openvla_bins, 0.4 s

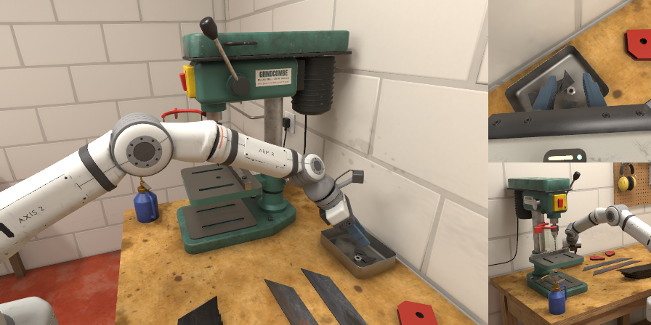R 293 182 723, 66 73 17, -19 38 -90, 38. Camera 533, -3 -93 -38

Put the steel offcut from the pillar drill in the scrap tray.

98 90 107 127 128 128 88
